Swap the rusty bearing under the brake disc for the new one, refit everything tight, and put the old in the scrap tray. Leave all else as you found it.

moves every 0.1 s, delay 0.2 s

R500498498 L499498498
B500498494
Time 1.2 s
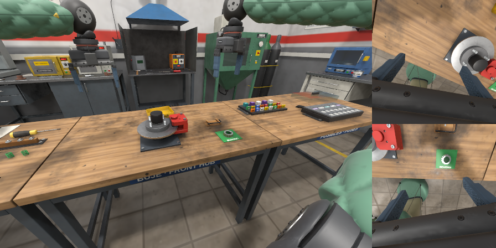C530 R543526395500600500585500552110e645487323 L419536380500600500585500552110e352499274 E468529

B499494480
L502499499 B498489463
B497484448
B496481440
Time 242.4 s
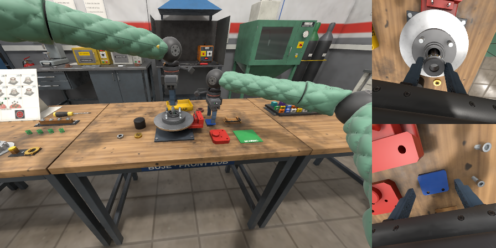C532 R535596415500600500491500600079e639546343 L485565399500600500498500400043e385487324 E494531

hold
L499498499500499500500
L498501498
L497506498
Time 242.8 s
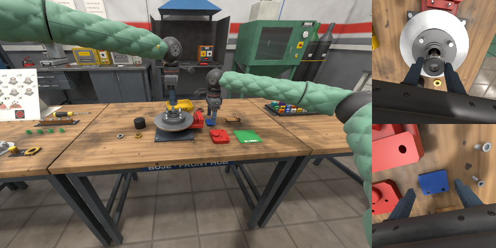C532 R536596415500600500491500600079e640546343 L486564400500600500498500400043e385487325 E494531

L497512498
L498517498
L499518498
L499515499
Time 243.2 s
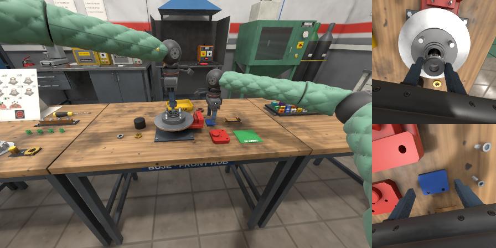C532 R536596415500600500491500600079e640546343 L485567399500600500499500400043e384488325 E494531

L499511499
L499510499
L499507499
hold
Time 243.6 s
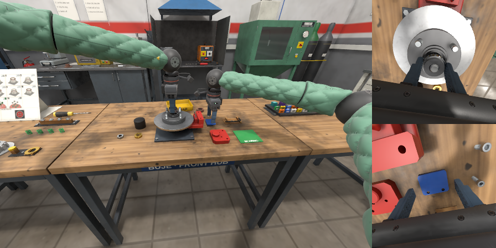C532 R536596415500600500491500600079e640546343 L485575399500600500499500400043e384491327 E494531

L499499499501500500500
hold
hold
L499499499500500500513
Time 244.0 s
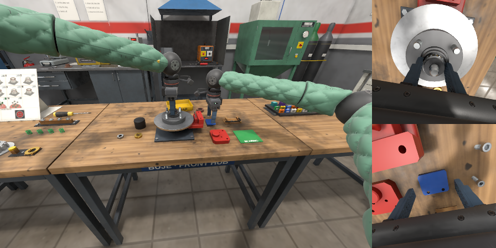C532 R536596415500600500491500600079e640546343 L485577399500600500499500400043e384492327 E494531

hold
hold
hold
hold
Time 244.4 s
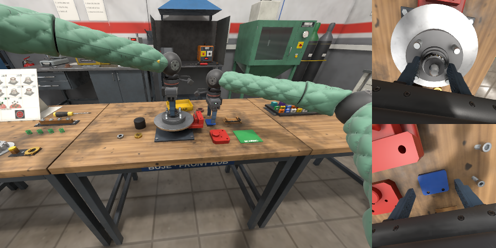C532 R536596415500600500491500600079e640546343 L485577399500600500499500400056e384492327 E494531

hold
hold
hold
L499499498
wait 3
L499493499
L499486499
L499477499
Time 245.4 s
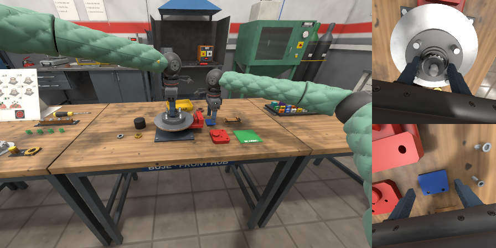C532 R536596415500600500491500600079e640546343 L485577399500600500499500400056e384491327 E494531

L498473498
L495475497500501500500
L490482496500502500487
L480492495500503500500
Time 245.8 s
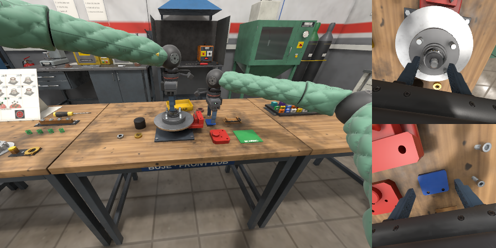C532 R536596415500600500491500600079e640546343 L485569399500600500499500400056e384489325 E494531

L470500492500503500500
L460507490500504499500e471510489
L455512488500505500500
L453516487500505500500
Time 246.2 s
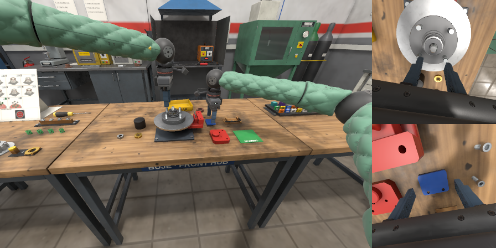C532 R536596415500600500491500600079e639546343 L477566397500600500495500400043e377488321 E494531

L452520486500505500500
L453521487500505500500
L453522487500505500500
L453523488500505500500e470520484
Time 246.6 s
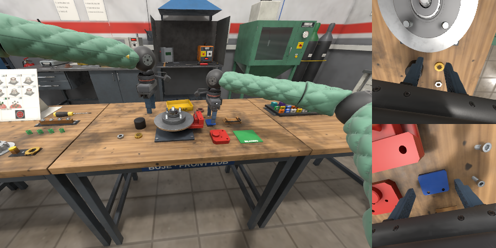C532 R536596415500600500491500600079e640546343 L458573393500600500488501401043e361494313 E494531

L454523488500505501500
L456524488500505501500
L459525489500504500500
L464523490500504500500
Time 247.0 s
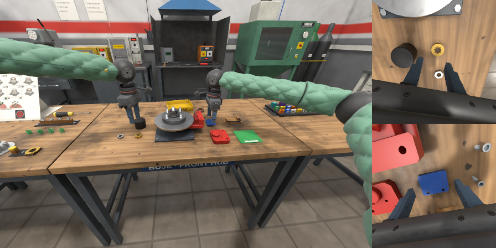C532 R536596415500600500491500600079e640546343 L439583388500600500481500402043e347501304 E494531

L472519492500504500500
L482516494
L490511496
L496505498500501501500
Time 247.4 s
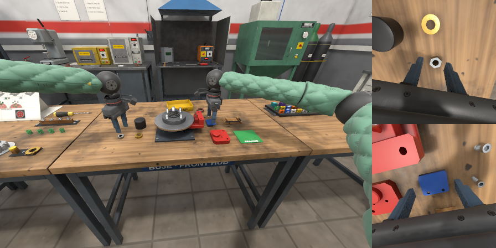C532 R536596415500600500491500600079e640547344 L424593384501600500475501403043e336510296 E494531

hold
hold
hold
hold
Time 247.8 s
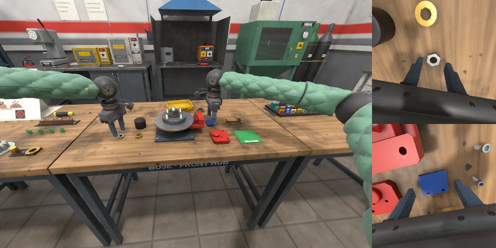C532 R536596415500600500491500600079e640547344 L421597384500600500473500404043e334512295 E494531

L501498500
hold
hold
L501498499
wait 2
L500503499e505501507
L500507499
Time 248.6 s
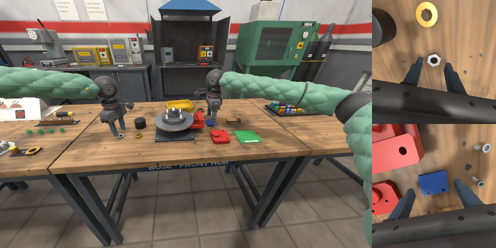C532 R536596415500600500491500600079e640546344 L421596384500600500474500404043e335512295 E494531

L500510499
L500511499
L500510499
L500508499
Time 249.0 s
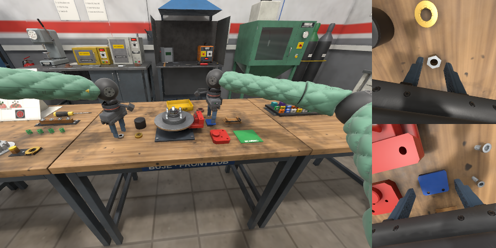C532 R536595416500600500491500600079e640546344 L421599384500600500474500404043e335512296 E494531

hold
hold
hold
L500498499500500500460
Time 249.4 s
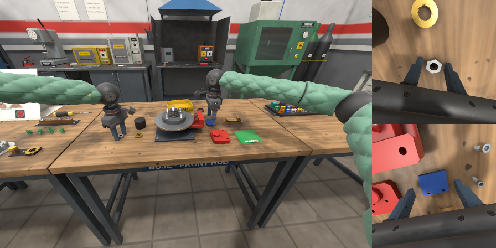C532 R536596415500600500491500600079e640546344 L421603384500600500474500404043e335513297 E494531

L500499499500500500460
L501499500500500500460
L501499499500500500464
L500498499
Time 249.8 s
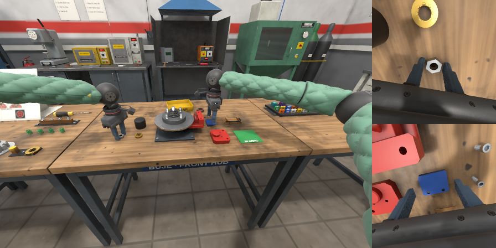C532 R536595415500600500491500600079e640546344 L421603384500600500474500404027e335513297 E494531

L500498499
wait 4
L500492499
L502485499
L508477501
